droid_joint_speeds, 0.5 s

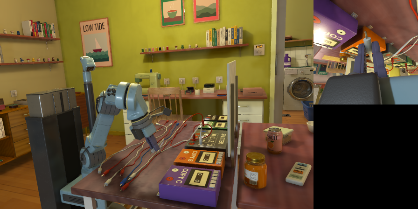R joints 24 34 -29 54 0 115 40, 566 -303 112, 29 24 -93, -82 56 -12, 11. Torso joints 174. Base. Camera 853 -972 392, -37 91 -19, 93 36 -7

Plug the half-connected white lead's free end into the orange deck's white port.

[-0.05, -0.16, 0.03, 0.29, 0.71, -0.27, 0.34, 1.00, 0.000, 0.000, 0.000, 0.000]
